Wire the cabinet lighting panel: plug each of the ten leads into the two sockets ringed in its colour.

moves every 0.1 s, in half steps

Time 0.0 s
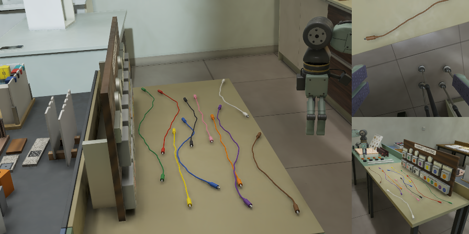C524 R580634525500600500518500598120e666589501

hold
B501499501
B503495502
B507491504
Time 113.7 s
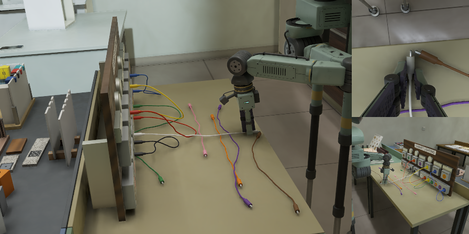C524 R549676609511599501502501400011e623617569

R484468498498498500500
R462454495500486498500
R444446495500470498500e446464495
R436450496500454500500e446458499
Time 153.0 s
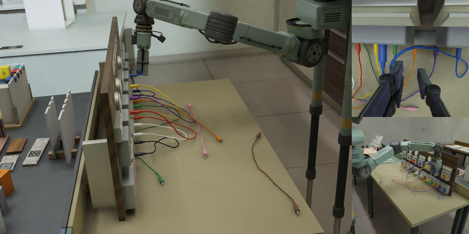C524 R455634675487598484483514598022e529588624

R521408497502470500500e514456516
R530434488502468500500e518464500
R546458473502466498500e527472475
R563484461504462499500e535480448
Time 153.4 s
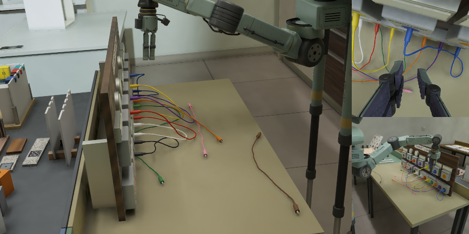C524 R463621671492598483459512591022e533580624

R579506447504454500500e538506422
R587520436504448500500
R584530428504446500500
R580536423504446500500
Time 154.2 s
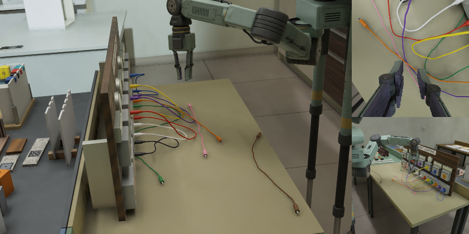C524 R497635638501599486406505533022e562581589

R563542413504446502500e577546435
R559542411502446502500
R559540411500446502500
R559538413500448502500
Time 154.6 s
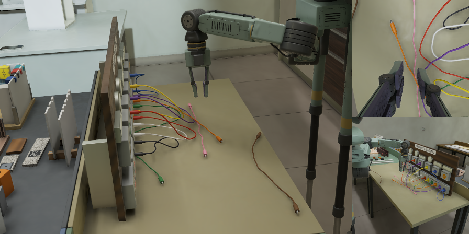C524 R511644619503599488400502492022e581589577

R552538420500454504500
R547538427500460502500e579514480
R537538444500472502500e560512487
R525544463500484500500
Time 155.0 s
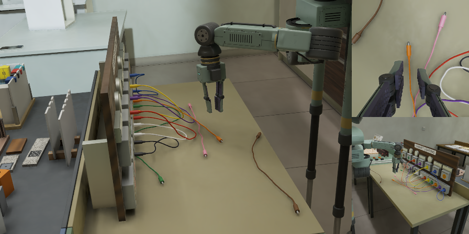C524 R520652605504599490406500466022e598593572

R513550479500492500513
R505554493
R500548500
R500536502
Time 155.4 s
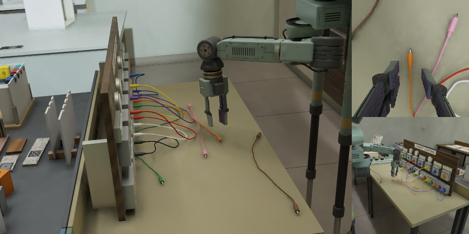C524 R521663603504599490407500464035e600599570

R500522502
R500508500
hold
hold
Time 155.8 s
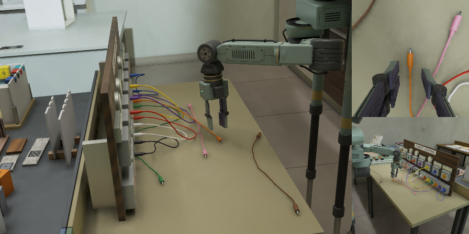C524 R521665603504599490407500464035e600601570

R500516498500500500482e500500500
R502534498
R502542498
R500538500500502500500
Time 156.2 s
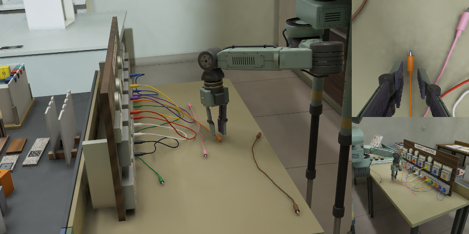C524 R522671603504599490407500464022e600603569

R500530500
R500520500
R500510500
hold
R500502500500500500483
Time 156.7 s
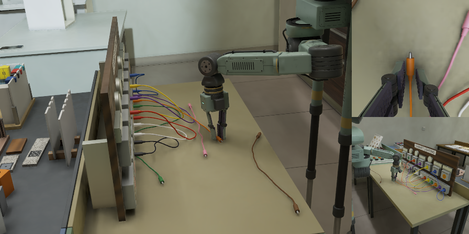C524 R521676603504599489406500465017e599605569

hold
hold
hold
hold
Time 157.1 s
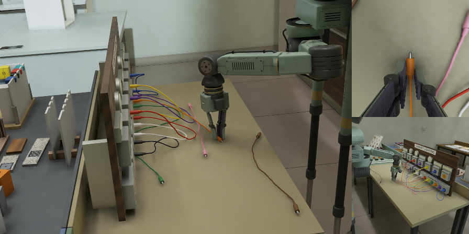C524 R522676603504599489406500465011e599605569

hold
hold
hold
hold
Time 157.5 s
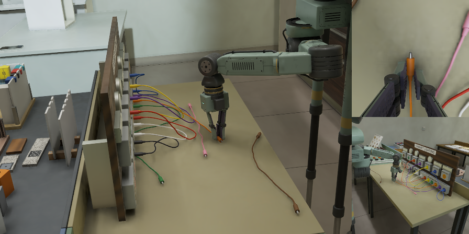C524 R522676603504599489406500465011e599605569

hold
R500484502
R497464508
R490444517500506500500e489466509
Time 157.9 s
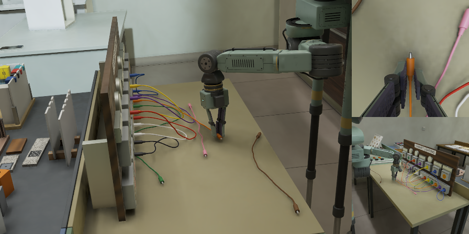C524 R521672603504599489406500465011e599604569

R482428528500514500500
R474418545500530500500
R466414562500544500500
R462422576500550500500
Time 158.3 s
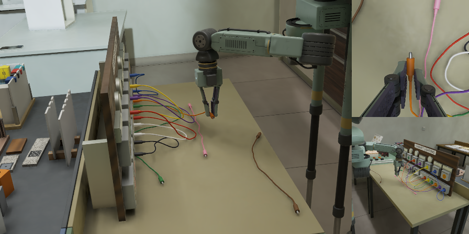C524 R516655613501599489401500485011e592596572

R461430588500554500500e428468527
R462444594500554500500e424472531
R462456598500552500500e419482534
R459464604502552500500e414486542
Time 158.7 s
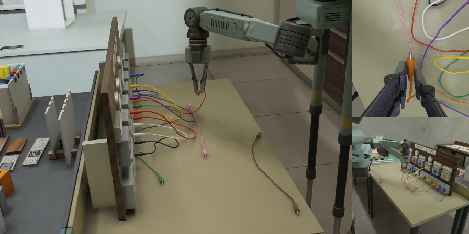C524 R507642633497599488404500526011e574590579

R459470606502552500500e413490548
R457476605500554500500e413494554
R453482603500552500500e414498558
R447486604502554500500e415502564
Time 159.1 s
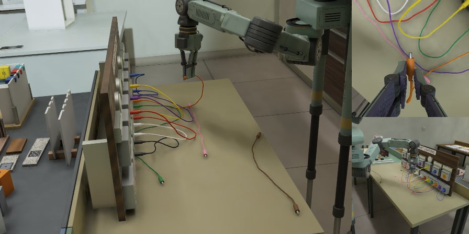C524 R497636657494599491422501562011e555588591

R441488602502554500500e421504569
R436492595502552502500e426508574
R426494590502552502500e430514576
R415496580502552502500e436516579
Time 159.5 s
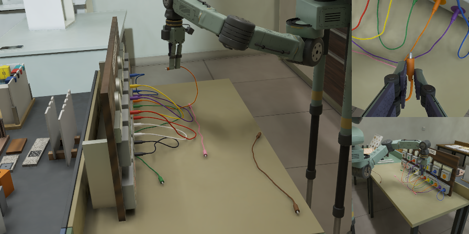C524 R483634678491599495454501589011e537590608

R411498570500550502500e444516580
R408500557500542502500e452516579
R412502544502532502500e463514570
R424506527501520504500
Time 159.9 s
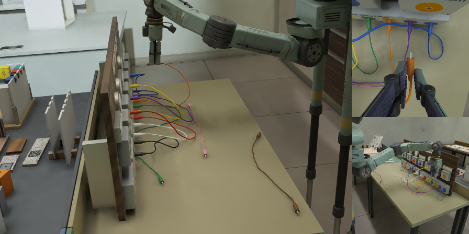C524 R464633692491600498485500599011e526593626

R438508514500508504500
R453510504500502502500
R468508500
R484504496
